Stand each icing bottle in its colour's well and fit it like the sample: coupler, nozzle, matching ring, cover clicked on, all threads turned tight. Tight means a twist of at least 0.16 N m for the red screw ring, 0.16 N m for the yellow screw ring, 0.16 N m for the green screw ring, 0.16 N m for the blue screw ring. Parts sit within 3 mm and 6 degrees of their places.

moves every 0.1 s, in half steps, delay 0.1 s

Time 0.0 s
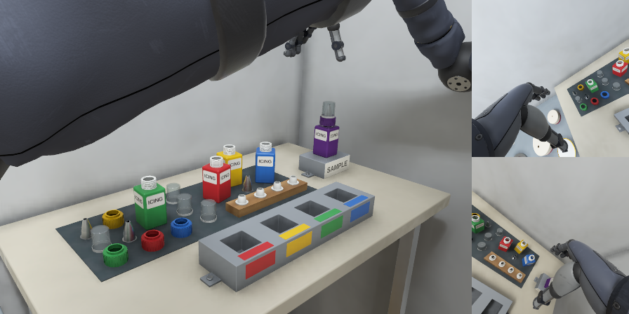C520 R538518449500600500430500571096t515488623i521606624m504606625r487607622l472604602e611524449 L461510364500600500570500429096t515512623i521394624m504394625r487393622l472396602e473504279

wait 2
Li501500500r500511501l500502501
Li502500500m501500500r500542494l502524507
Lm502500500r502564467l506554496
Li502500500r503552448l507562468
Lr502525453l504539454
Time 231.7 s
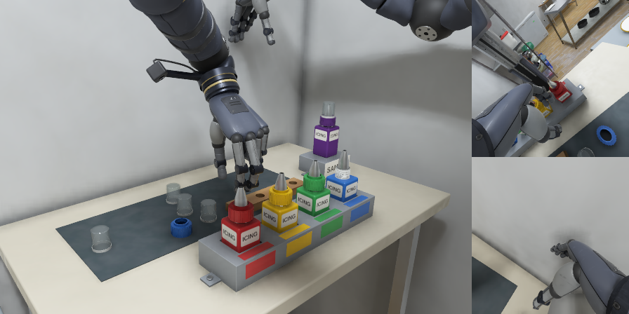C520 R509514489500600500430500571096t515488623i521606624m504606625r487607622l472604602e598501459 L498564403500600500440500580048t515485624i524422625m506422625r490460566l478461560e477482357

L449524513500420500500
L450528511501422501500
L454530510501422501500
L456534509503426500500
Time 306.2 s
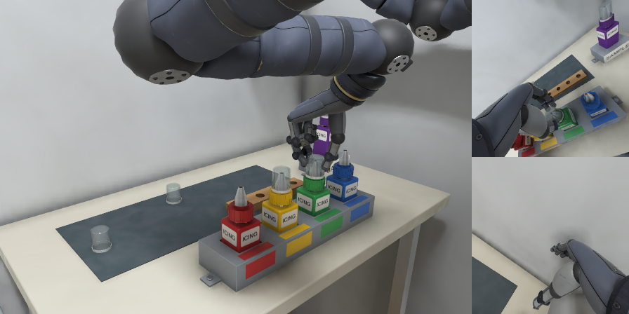C520 R509514489500600500430500571096t515488623i521606624m504606625r487607622l472604602e598501459 L535559412500600500570500429023t515473624i524435625m506436625r490458556l478458551e483504354

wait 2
L500500500t500490498i499505499m500505499r500499500
Lt500497499i500502499m500502499
L500500500t500501500i500499500m500499500r500501500
Lt500502500i500498500m500498500r500501500
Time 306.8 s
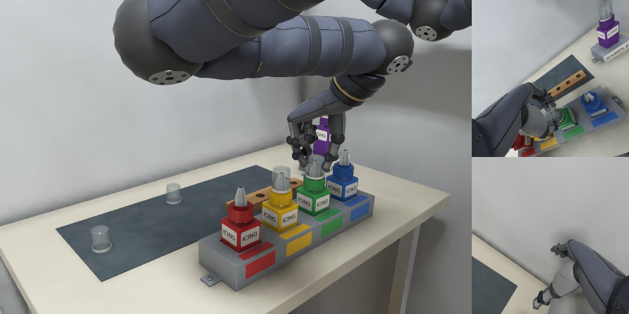C520 R509514489500600500430500571096t515488623i521606624m504606625r487607622l472604602e598501459 L535559412500600500570500429024t515474624i524435625m506435625r490458556l478458551e483504354

Lt500503500i500496500m500496500
L500496500t500504500i500496500m500495500
L500480500t500506500i500493500m500492500r500501504l501502502e497484506
L494460503i500494500l501502505
L468444513r500501507l500501504
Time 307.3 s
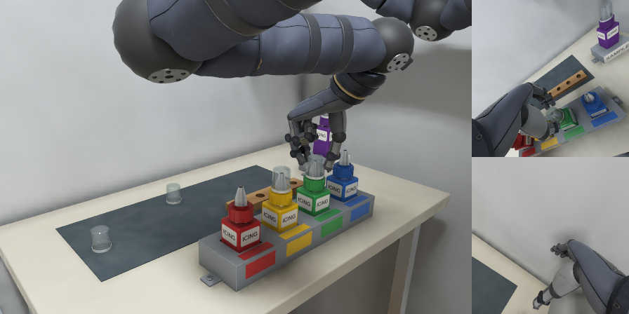C520 R509513489500600500430500571096t515488623i521606624m504606625r487607622l472604602e598501459 L535557412500600500570500429034t515479624i524430625m506429625r490459557l478459551e483503354

L436442525t500501500l500501503
L407466538r500501503l500500502e456456465
L390500546r500500502e460470458
L385524547r500500502l500500502e470484459
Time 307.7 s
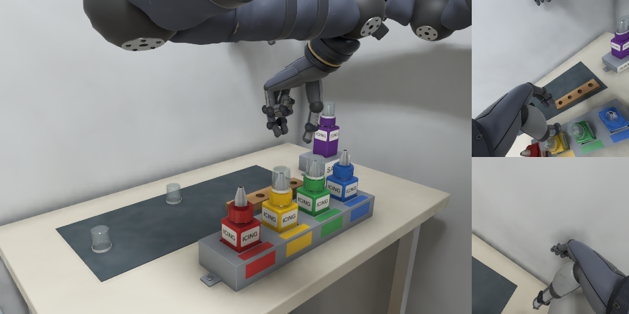C520 R509514489500600500430500571096t515488623i521606624m504606625r487607622l472604602e598501459 L523547417500600500570500429041t515481624i524426625m506426625r490460563l478461556e476495350

L388536545
L391546545r500500502l500500502
L394552545
L397560542l501500501e502512496
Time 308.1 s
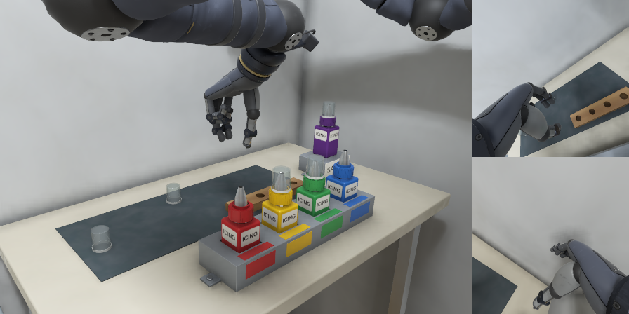C520 R509513489500600500430500571096t515488623i521606624m504606625r487607622l472604602e598501459 L498554428500600499570500429041t515481624i524426625m506426625r490460565l478461558e471493343

L401566541e508514506
L412568538e515522513
L428570532e521526519
L453560520
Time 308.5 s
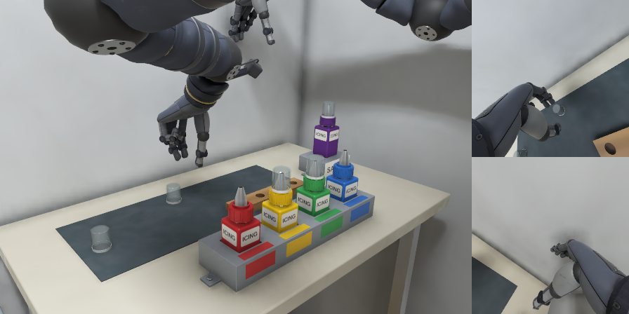C520 R509513489500600500430500571096t515488623i521606624m504606625r487607622l472604602e598501459 L476567437500600500570500429041t515481624i524426625m506426625r490460566l479461559e473497344

L474546511
L490530504
L499516501
hold
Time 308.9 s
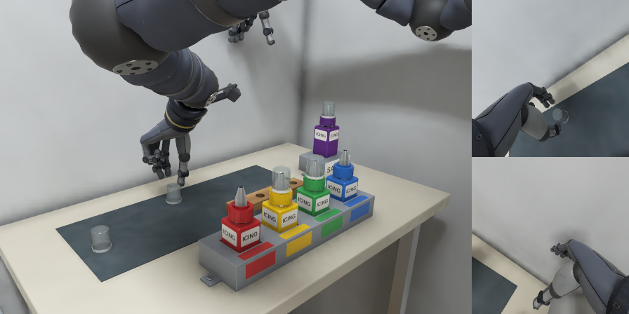C520 R509514489500600500430500571096t515488623i521606624m504606625r487607622l472604602e598501459 L469577440500600500570500429041t515481624i524426625m506426625r490460566l479461559e476501346

hold
hold
L500514500t500495500i500504500m500505500
L500528500
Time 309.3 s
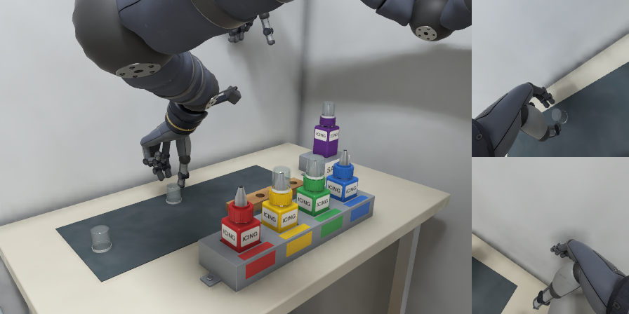C520 R509514489500600500430500571096t515488623i521606624m504606625r487607622l472604602e598501459 L469578440500600500570500429041t515481624i524426625m506426625r490460566l479461559e477502346

L501530501t500495500i500504500m500505500
L501522501t500496500i500504500m500505500
L500514500t500496500i500504500m500505500
Lt500496500i500504500m500505500
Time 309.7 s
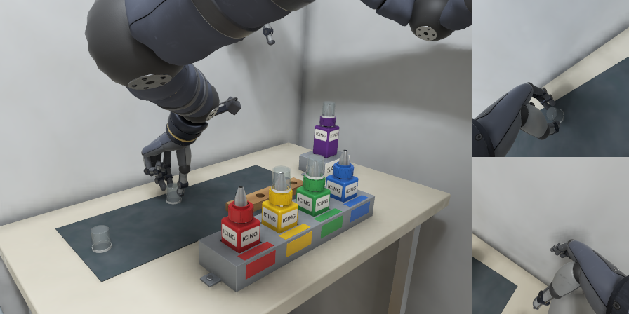C520 R509514489500600500430500571096t515488623i521606624m504606625r487607622l472604602e598501459 L469584440500600500570500429030t515476624i524430625m506431625r490460566l479461559e479505347

Lt500496500i500504500m501505500
Lt500501500i500504500m501500500
Li500504501
Lt501494499i500501500m500504499r500500499
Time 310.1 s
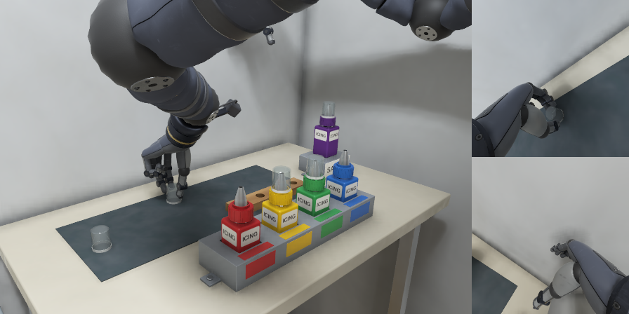C520 R509513489500600500430500571096t515488623i521606624m504606625r487607622l472604602e598501459 L469584440500600500570500429025t515475625i524434625m507435626r490460566l479461559e479505348

Lt501487497i499502499m499506498r500500497l500500498
L501496499t501489498i499501499
L501482499t501489498i499503499r500500497l501500497
L502462496t501490498r500500497
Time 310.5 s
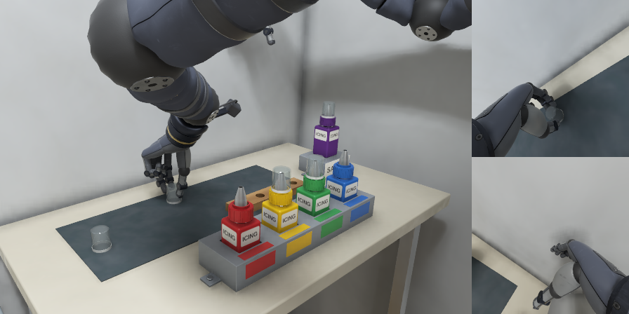C520 R509514489500600500430500571096t515488623i521606624m504606625r487607622l472604602e598501459 L469584440500600500570500429024t515473624i524434625m506435626r490460564l479461558e479505347

L510434482i500504499m500506498r500500497l501499498e468464475
L522412465r500500497l500500498e457452460
L531410446t500489498r500500497l500500498e456454448
L542420431t500488497i499505498m500507497l500500498e461462441
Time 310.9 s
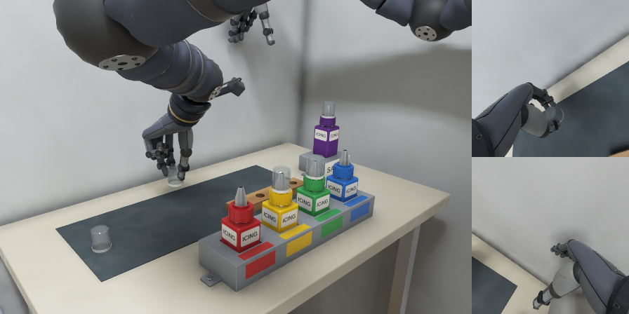C520 R509514489500600500430500571096t515488623i521606624m504606625r487607622l472604602e598501459 L471571436499600500570501429024t515473624i524435625m506435626r490460561l479460555e473498342

L549434421t501486496i499506498r500499497l500499498e467470438
L554444414m500508497l500499498e472476438
L557454408e478482438
L557462406r500499499l500499499e483486441
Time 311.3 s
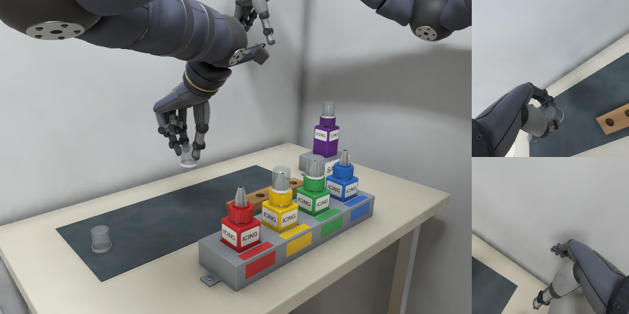C520 R509514489500600500430500571096t515488623i521606624m504606625r487607622l472604602e598501459 L481556420499600501570501429023t515473624i524435625m506435625r490460558l479459552e465491329

L558470404l500499499e488490446
L560478403e490496449
L557486408r499499499e494500456
L552494418
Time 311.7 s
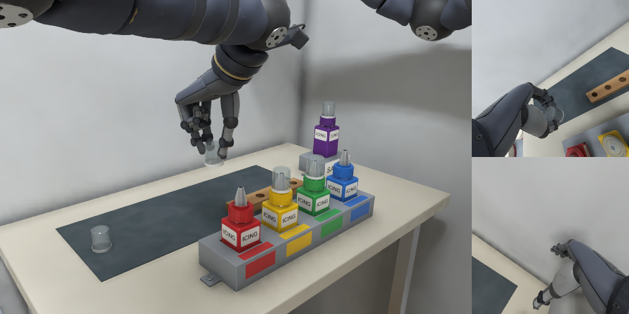C520 R509514489500600500430500571096t515488623i521606624m504606625r487607622l472604602e598501459 L494549399499600501570501429023t515473624i524435625m506435625r490459557l478458551e463489317

L540504438
L527510458r500498499
L513510476
L506508492
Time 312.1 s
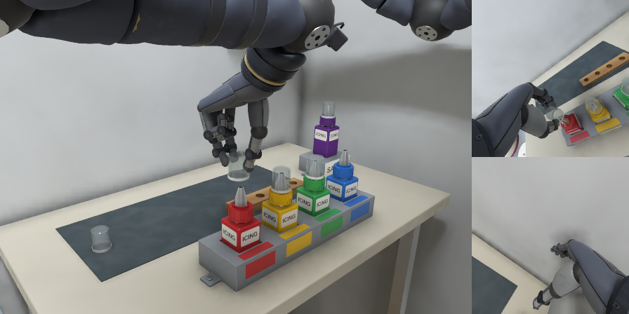C520 R509513489500600500430500571096t515488623i521606624m504606625r487607622l472604602e598501459 L502549385499600500570501429023t515473624i524435625m506435625r490458556l478458551e463491310

L501504499
hold
hold
L500502500
L500504500
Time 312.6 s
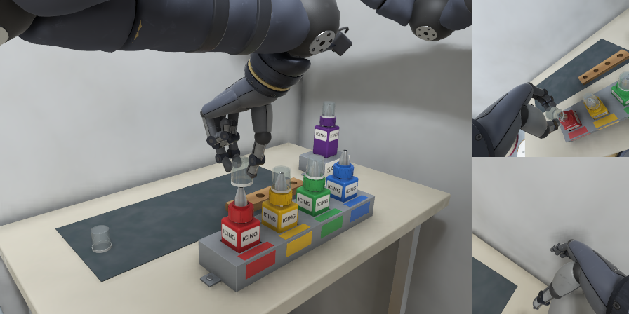C520 R509514489500600500430500571096t515488623i521606624m504606625r487607622l472604602e598501459 L503550384500600500570500429023t515473624i524435625m506435625r490457556l478458551e463492310

L500512500
L500518500
L500524500
L500526500
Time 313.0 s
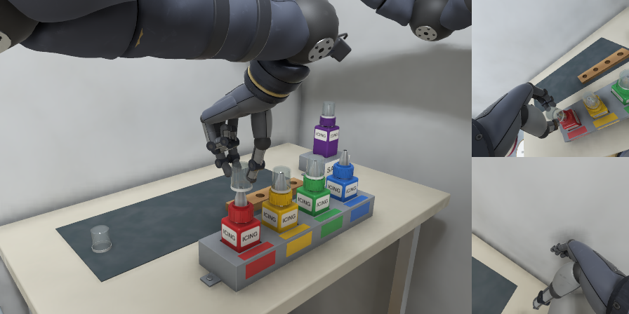C520 R509514489500600500430500571096t515488623i521606624m504606625r487607622l472604602e598501459 L503552384500600500570500429023t515473624i524435625m506435625r490457556l478458551e463493310

L500526500
L501522499e501504501
L500516500
L500510500
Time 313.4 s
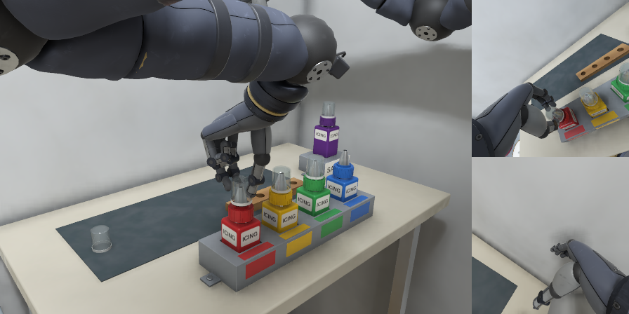C520 R509513489500600500430500571096t515488623i521606624m504606625r487607622l472604602e598501459 L503558384500600500570500429023t515473624i524435625m506435625r490457556l478458551e464496310

hold
hold
Lt500490498i499505499m500506498
L499500499t500497499i500502499m500502499
Lt500501500i500499500m500499500
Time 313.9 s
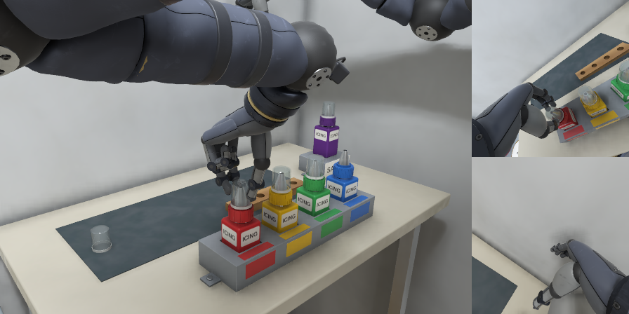C520 R509514489500600500430500571096t515488623i521606624m504606625r487607622l472604602e598501459 L503559384500600500570500429023t515473624i524435625m506435625r490457556l478458551e464496310

Lt500502500i500498500m500498500
Lt500503500i500496500m500497500
L500498500t500504500i500495500m500496500
L500482500t500507500i500493500m500492500r500502504l501502502
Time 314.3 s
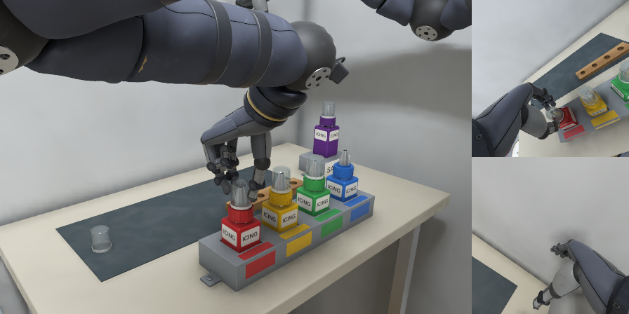C520 R509514489500600500430500571096t515488623i521606624m504606625r487607622l472604602e598501459 L503559384500600500570500429029t515476624i524432625m506433625r490457556l478458551e464496310

L496462501t500505500l501503503
L476446506r500502507l500501504
L450440511r500500504l500501503
L422464516r500500503l500500502
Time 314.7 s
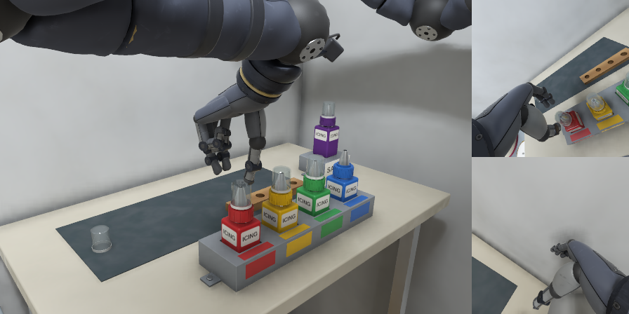C520 R509514489500600500430500571096t515488623i521606624m504606625r487607622l472604602e598501459 L499550385499600500570500429041t514481624i524426625m506425625r490459561l478460555e463492308

L402498518i500499500r500500502l500500502e494468456
L395524519r500500502e498482463
L396536521r500500502l501500502e499492473
L402546521r500500502l501500502e502504487
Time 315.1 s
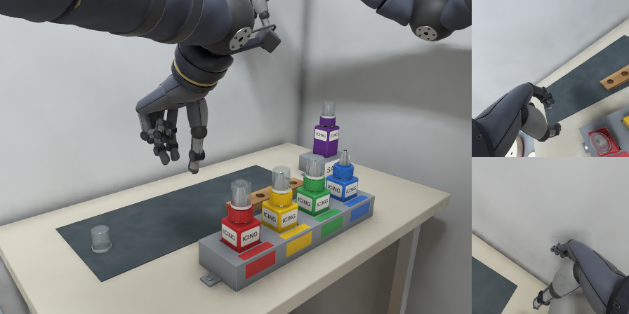C520 R509513489500600500430500571096t515488623i521606624m504606625r487607622l472604602e598501459 L478550389500600500570500429042t514482624i524425625m506425625r490459564l478460557e461485300

L406554520500500500500e501508499
L410560518r500501501l500500502e501510510
L415566517
L425570513
